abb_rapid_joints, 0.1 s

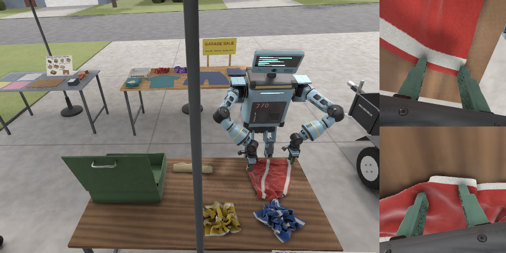R joints 96 30 -122 91 -95 55 -27, 453 -179 20, 0 1 -100, -100 -1 0, 43. L joints 96 29 -124 106 -108 57 -7, 375 146 18, 1 1 -100, -100 2 -1, 43. Torso joints 503. Base. Camera 1730 -520 1265, -83 -6 -56, -4 100 -5
T_ROB_R: MoveAbsJ [96.0,29.6,-122.1,90.6,-95.4,55.1,-26.7], vmax, fine, tool0;
T_ROB_R: g_MoveTo 43.0;
T_ROB_L: MoveAbsJ [96.0,29.0,-124.3,106.4,-107.5,56.9,-7.0], vmax, fine, tool0;
T_ROB_L: g_MoveTo 42.9;
Set_torso [503.5];
Set_base [0.0,0.0,0.0];

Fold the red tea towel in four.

T_ROB_R: MoveAbsJ [95.6,29.5,-122.1,90.2,-95.5,54.9,-26.8], vmax, fine, tool0;
T_ROB_L: MoveAbsJ [95.7,28.9,-124.4,106.0,-107.8,56.7,-7.0], vmax, fine, tool0;
